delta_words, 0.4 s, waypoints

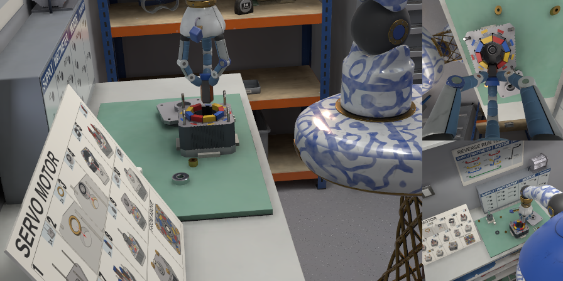R -33 439 1213, 0 100 -1, -80 0 60, 16, tips 0 -17 146, 14 8 146, -13 8 146. Base. Camera 583, -2 43 90, 100 5 0

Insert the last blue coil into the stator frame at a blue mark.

R down 11 tipnear 1 close 15t500516492i479487487m520490488
